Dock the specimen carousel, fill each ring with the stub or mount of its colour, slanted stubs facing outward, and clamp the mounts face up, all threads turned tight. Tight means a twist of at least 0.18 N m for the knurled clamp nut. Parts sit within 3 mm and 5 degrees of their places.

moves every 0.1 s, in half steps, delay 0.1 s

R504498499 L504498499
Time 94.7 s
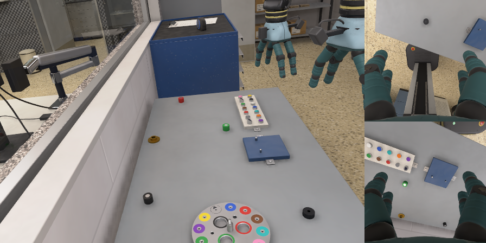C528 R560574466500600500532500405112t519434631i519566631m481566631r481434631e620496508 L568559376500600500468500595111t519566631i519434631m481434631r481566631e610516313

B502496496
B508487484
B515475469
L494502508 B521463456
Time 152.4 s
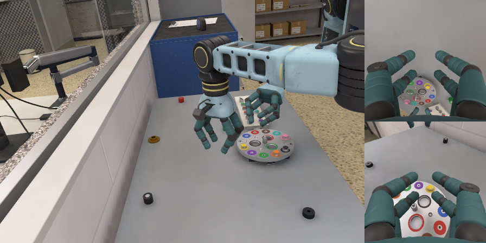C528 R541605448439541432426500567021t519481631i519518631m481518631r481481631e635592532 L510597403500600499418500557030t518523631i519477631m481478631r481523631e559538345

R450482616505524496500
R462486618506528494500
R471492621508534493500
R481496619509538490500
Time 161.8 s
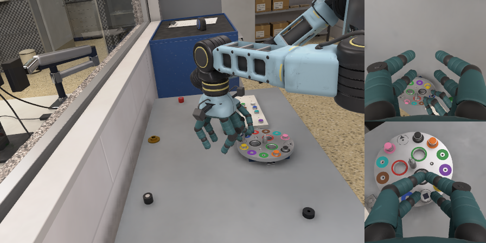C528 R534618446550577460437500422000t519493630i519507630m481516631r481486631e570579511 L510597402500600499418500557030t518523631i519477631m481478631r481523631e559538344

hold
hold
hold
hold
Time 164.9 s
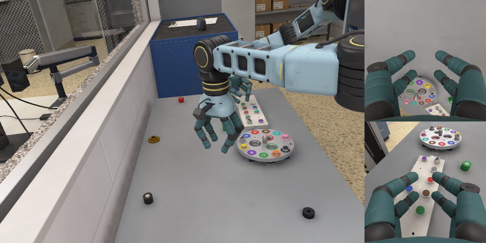C528 R545618516523540412403500475020t519482631i519518631m481518631r481481631e604572552 L510597403500600499418500557030t518523631i519477631m481478631r481523631e559538344

R506532517
R503522503
hold
hold
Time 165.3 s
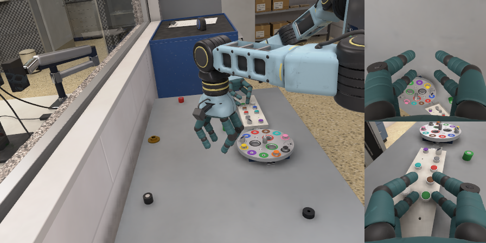C528 R546623520521539410403500477020t519482631i519518631m481518631r481481631e603574551 L510597403500600499418500557030t518523631i519477631m481478631r481523631e559538345

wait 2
R501500497t500505500i500495500m500495500r500505500
hold
Rt500505500r500505500
Rt500506500i500495500m500495500r500499500
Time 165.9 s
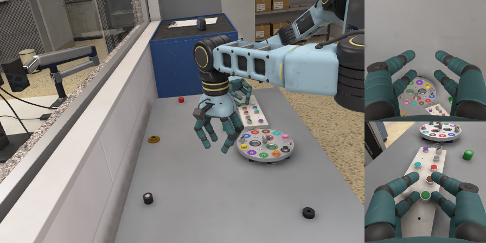C528 R546624520521539410403500477014t519485631i519516631m481516631r481484631e603574551 L510597403500600499418500557030t518523631i519477631m481478631r481523631e559538345

Rt500505500i500495500m500500499
Rt500506499m500500499
R503500497t500506499i500495500
Rt500505500i500495500
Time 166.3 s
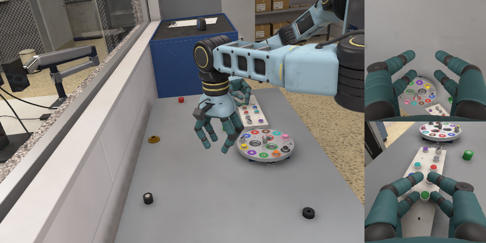C528 R546624520521539410403500477003t519491631i519510631m481516631r481483631e603574551 L510597403500600499418500557030t518523631i519477631m481478631r481523631e559538345

Ri500495500
Rt500500499i500498499m500499500r500502499
Rt500502498i500496497m500495498r500506498
Rm500495499
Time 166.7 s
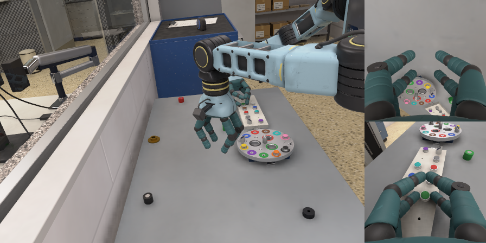C528 R546624520521539410403500477000t519494631i519508632m481516631r481483631e603574551 L510597403500600499418500557030t518523631i519477631m481478631r481523631e559538345

R501494497t500503499i500495498m500494499r500506499
R501486497r500505499
R502474499
R502466499
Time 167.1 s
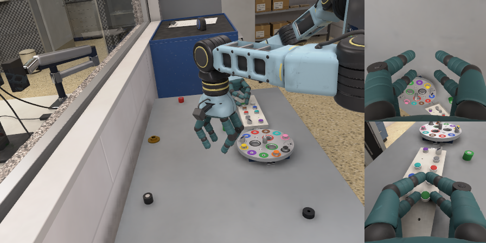C528 R546623519521539411403500477000t519494630i519507631m481515631r481485631e603574551 L510597403500600499418500557030t518523631i519477631m481478631r481523631e559538345

R502460487500498500500t500503499e507480514
R501456466500494500500
R500454436500490500500
R499458407498486501500
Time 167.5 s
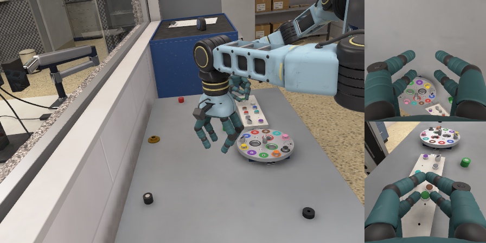C528 R546617518523539411403500476000t519494631i519507631m481515631r481485631e605571553 L510597403500600499418500557030t518523631i519477631m481478631r481523631e559538345

R497464386498482501500
R496470376498478501500
R497476372500476500500t500502499i500496498
R497480372500474500500
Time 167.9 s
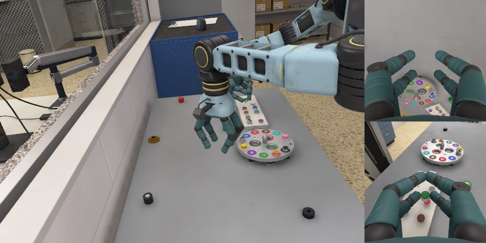C528 R545611500531539414406500466000t519494631i519507631m481515631r481485631e603573551 L510597403500600499418500557030t518523631i519477631m481478631r481523631e559538345

R496484370500472500500
R496488370498472501500
R496490370498472501500
R498492371500472500500
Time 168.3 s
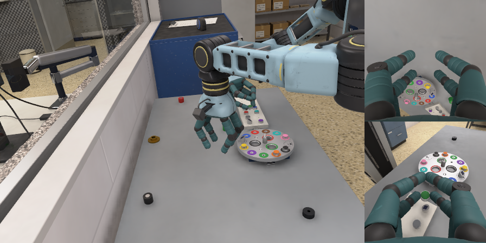C528 R545608478545539420413500451000t519494631i519507631m481515631r481485631e593578542 L510597403500600499418500557030t518523631i519477631m481478631r481523631e559538345

R497496372501472502500
R497500372501472502500
R497506372501474502500t500502499
R497512372501476502500
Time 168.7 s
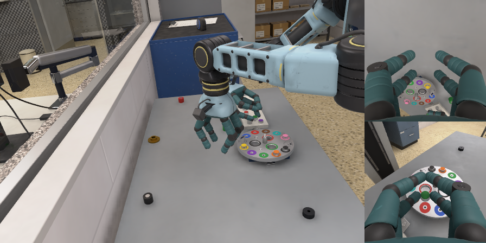C528 R544607456559539429423500436000t519494631i519507631m481515631r481485631e582582527 L510597403500600499418500557030t518523631i519477631m481478631r481523631e559538345

R498520375501478502500
R498530382501480502500
R500538404501486502500
R500542434501490502500
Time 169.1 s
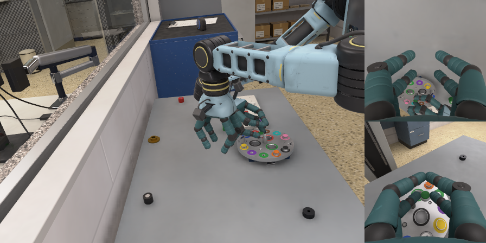C528 R544611434569539439433501426000t519494630i519507631m481515631r481485631e572581507 L510597402500600499418500557030t518523631i519477631m481478631r481523631e559538344

R501536466
R502522487i500497498
hold
hold
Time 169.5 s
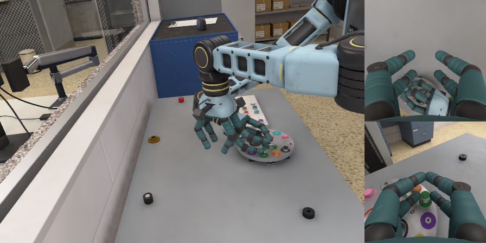C528 R544617426571539442437501423000t519494630i519507631m481515631r481485631e569579496 L510597402500600499418500557030t518523631i519477631m481478631r481523631e559538344

R503500501500500500500
Rt500501499
hold
hold
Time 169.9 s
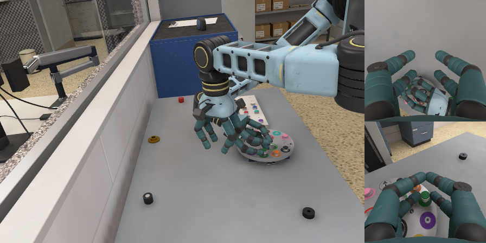C528 R543617425571539442437501423000t519494630i519507630m481515631r481485631e569579496 L510597402500600499418500557030t518523631i519477631m481478631r481523631e559538344

R501498504
hold
R501500504
R501504504
R503510501
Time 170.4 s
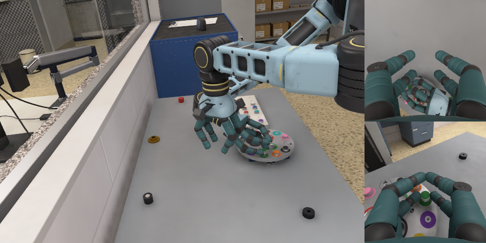C528 R543618426571539442437501423000t519494630i519507630m481515631r481485631e569579496 L510597402500600499418500557030t518523631i519477631m481478631r481523631e559538344

R503514501
R503512501i500496499
hold
Rt500502499
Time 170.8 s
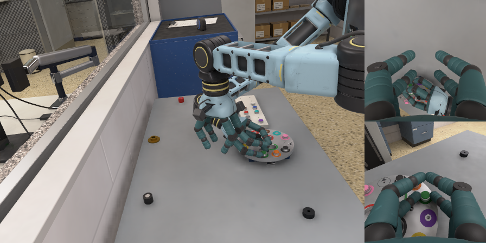C528 R543620426571539442437501423000t519494630i519507630m481515631r481485631e569579495 L510597402500600499418500557030t518523631i519477631m481478631r481523631e559538344

Rt500502500
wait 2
Rt500501499i500498499m500496498
Rt500495500i500504500m500499499r500501499
Rt500489501i500510501m500502500r500498500
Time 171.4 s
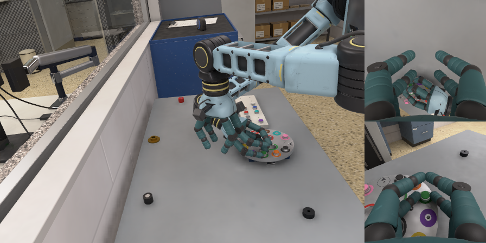C528 R543620426571539442437501423000t519494630i519507630m481515631r481485631e569578495 L510597402500600499418500557030t518523631i519477631m481478631r481523631e559538344

Rt500488501i500512501m500503500r500497500
Rm500503500r500497500
Ri500504500
Ri500501500r500499500
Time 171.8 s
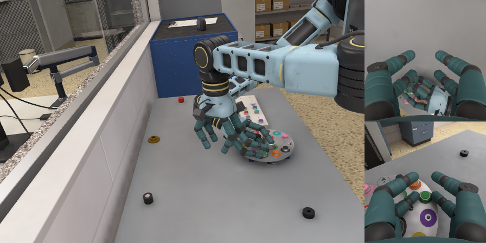C528 R543620426571539442437501423020t519482631i519518631m481518631r481482631e569578495 L510597402500600499418500557030t518523631i519477631m481478631r481523631e559538344

hold
R503492501
R503480501
R503466509e498496524
R505452526498504501500
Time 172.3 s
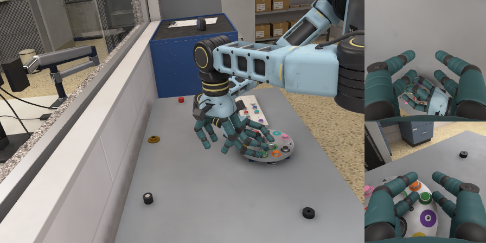C528 R543618426571539442437501423021t519481631i519518631m481519631r481481631e569579495 L510597402500600499418500557030t518523631i519477631m481478631r481523631e559538344

R504450554498506501500
R505458585498510501500
R508470610500512500500
R508482624499514498500
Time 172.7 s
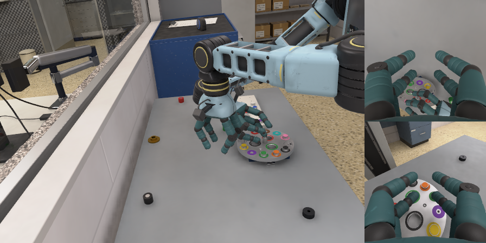C528 R543611436568540439433500425021t519481631i519518631m481519631r481481631e571580506 L510597402500600499418500557030t518523631i519477631m481478631r481523631e559538344

R510494628499516498500
R508502629499518498500
R508506629499518498500e548490587
R507510627499518498500
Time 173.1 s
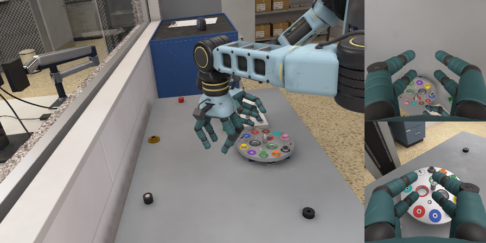C528 R544609457562539432426500433021t519481631i519518631m481519631r481481631e579582524 L510597403500600499418500557030t518523631i519477631m481478631r481523631e559538344

R507514627500518500500
R508516624500518500500
R508520624500518500500
R508522624500516500500
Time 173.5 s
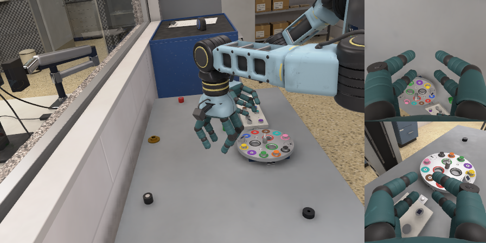C528 R545612479553539425419500442021t519481631i519518631m481519631r481481631e588579537 L510597403500600499418500557030t518523631i519477631m481478631r481523631e559538344

R508526623502514499500
R506528619502514499500
R508530605500512500500
R505530585500508500500
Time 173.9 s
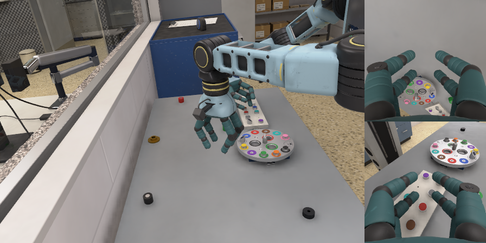C528 R545617500546539420413500450021t519481631i519518631m481519631r481481631e594576545 L510597403500600499418500557030t518523631i519477631m481478631r481523631e559538344

R505532556
R504532528502502499500
R503526508
R502516499
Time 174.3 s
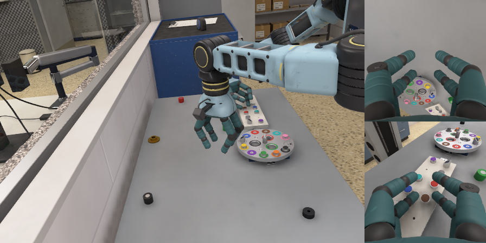C528 R546622510544539419412500453021t519481631i519518631m481519631r481481631e594575545 L510597403500600499418500557030t518523631i519477631m481478631r481523631e559538344

hold
hold
hold
Rt500506500i500494500m500495500r500505500
hold
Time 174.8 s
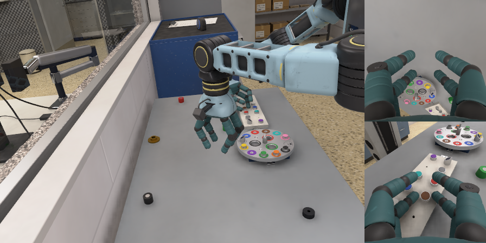C528 R546624510544539419412500453021t519481631i519518631m481519631r481481631e593576544 L510597403500600499418500557030t518523631i519477631m481478631r481523631e559538344

Rt500506500r500505500
R502500499t500506500i500494500m500495500r500505500
Rt500506500i500494500m500499500r500501500
Rt500506500i500494500
